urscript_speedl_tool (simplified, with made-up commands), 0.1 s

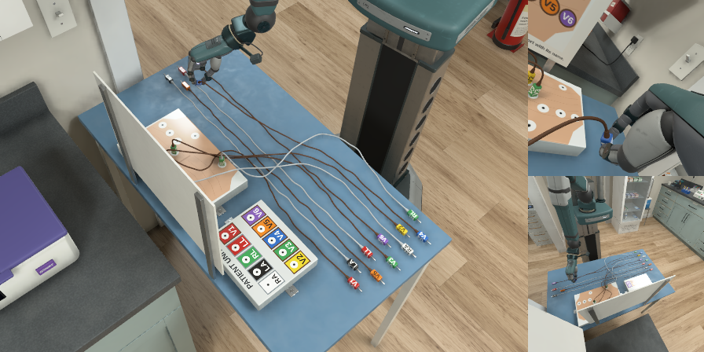R -163 1062 1008, -28 95 -12, -94 -30 -16, 1, tips 15 35 123, 17 58 125, 7 45 64. Base. Camera 1199, 1 83 55, 100 -1 0

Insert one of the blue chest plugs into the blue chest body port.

speedl(in_tool([0.242, 0.069, 0.048, 0.09, 0.96, 0.82]), a=5)
rq_move(255)
set_thumb([0.026, 0.009, -0.002])
set_index([0.000, 0.000, 0.000])
set_middle([0.000, 0.000, 0.000])
set_base([0.000, 0.000, 0.00])
